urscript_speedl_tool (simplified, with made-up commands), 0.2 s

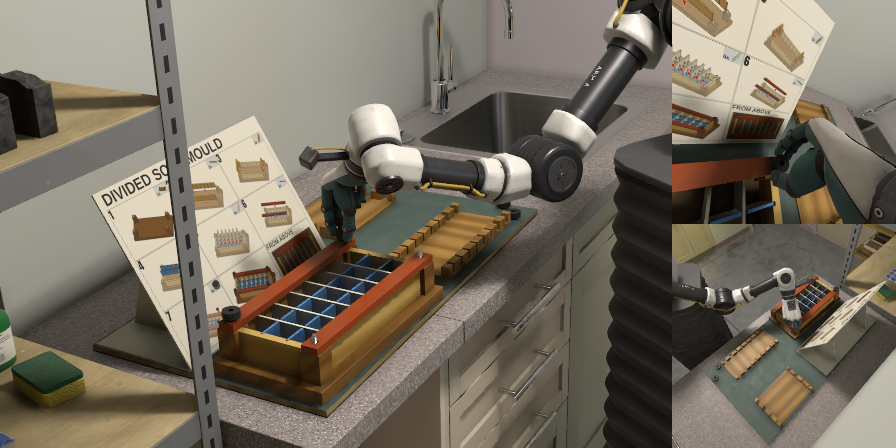R -30 701 1627, 0 100 0, -42 0 91, 20, tips 16 27 124, 24 60 125, 6 63 125, -10 42 60, -22 40 55. Base. Camera 815, -2 39 92, 100 6 0

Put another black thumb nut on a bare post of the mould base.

speedl(in_tool([-0.008, -0.003, -0.004, 0.02, 0.00, -0.32]), a=5)
rq_move(201)
set_thumb([-0.001, -0.022, 0.005])
set_index([0.004, 0.018, 0.004])
set_middle([0.000, 0.019, 0.004])
set_ring([0.000, 0.000, -0.006])
set_little([0.000, 0.000, 0.000])
set_base([0.000, 0.000, 0.00])
